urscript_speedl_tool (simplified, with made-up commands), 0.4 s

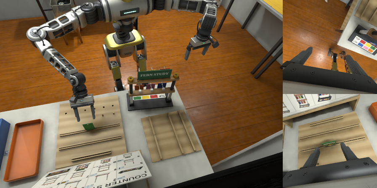R -270 787 379, 12 78 -61, -98 -1 -21, 68. L 334 644 721, 0 100 0, -92 0 -39, 110. Base. Camera 898, 2 83 56, 100 -3 0

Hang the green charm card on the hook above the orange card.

right: speedl(in_tool([0.002, -0.003, 0.039, 0.00, 0.00, 0.00]), a=5)
right: rq_move(97)
left: speedl(in_tool([0.000, 0.000, 0.000, 0.00, 0.00, 0.00]), a=5)
left: rq_move(0)
set_base([0.000, 0.000, 0.000])
